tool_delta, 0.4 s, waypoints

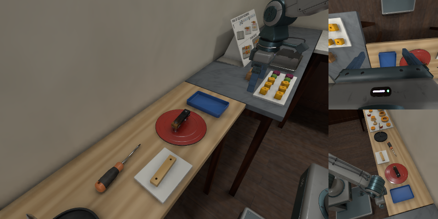R 330 328 556, 0 100 0, -63 0 -77, 110. Base. Camera 507, -1 63 78, 100 2 0

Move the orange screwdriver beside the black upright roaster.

R500500500 B527501559
